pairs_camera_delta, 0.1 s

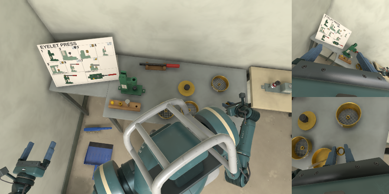R 485 43 1162, -19 -22 96, 95 -30 12, 24. L -429 197 794, 13 -80 59, 94 -10 -34, 110. Base. Camera 1999, 1 -32 -95

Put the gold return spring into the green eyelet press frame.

R: position x=-48 y=-37 z=-9 rotation rx=-0.9 ry=-2.2 rz=-8.2 grip=-6 | L: position x=+0 y=+0 z=+0 | base forward=+0 left=+0 turn_left=+0.0
